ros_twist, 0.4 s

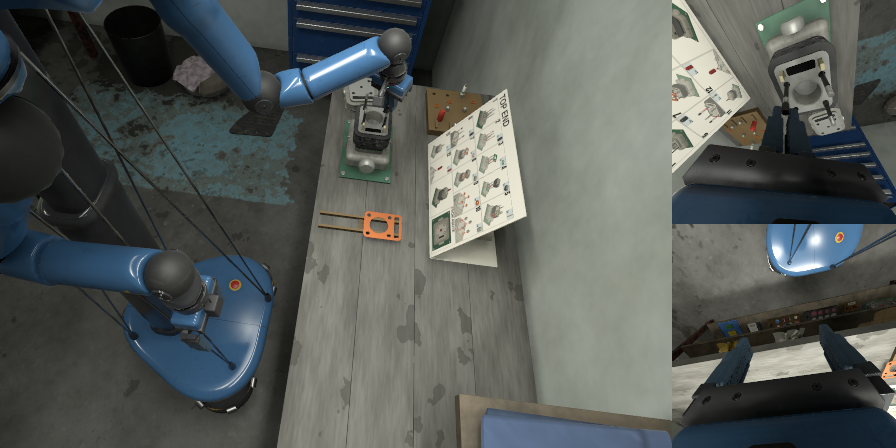R 217 -222 192, 10 0 -99, 0 100 0, 94. L 538 433 226, 12 23 -97, -88 47 0, 10. Base. Camera 438 -465 1046, 0 52 -86, 99 13 8

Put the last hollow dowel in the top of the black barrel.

right_twist: {linear: {x: 0.000, y: 0.000, z: 0.000}, angular: {x: 0.00, y: 0.00, z: 0.00}}
right_gripper: {position: 0.094}
left_twist: {linear: {x: 0.000, y: 0.000, z: -0.010}, angular: {x: 0.00, y: 0.00, z: 0.00}}
left_gripper: {position: 0.000}
cmd_vel: {linear: {x: 0.000, y: 0.000}, angular: {z: 0.000}}
